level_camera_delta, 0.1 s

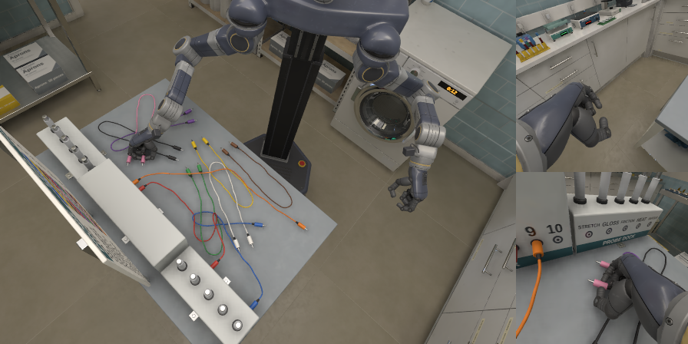R -335 987 556, 0 91 -42, -100 0 0, 1, tips 18 34 105, 19 57 107, 6 44 71, -10 40 63, -21 39 57. L 537 851 369, -39 91 -16, -38 0 92, 9, tips 17 -30 106, 18 -65 108, 7 -43 74, -10 -40 66, -21 -39 60. Base. Camera 982, 9 88 47, 100 -10 0

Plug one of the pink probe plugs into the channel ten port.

R500488499500502499499t500505499i501494498m500500497r500500497l501500498 L500500500500500500501t500500500i500500500m500500500r500500500l500500500 B500500500
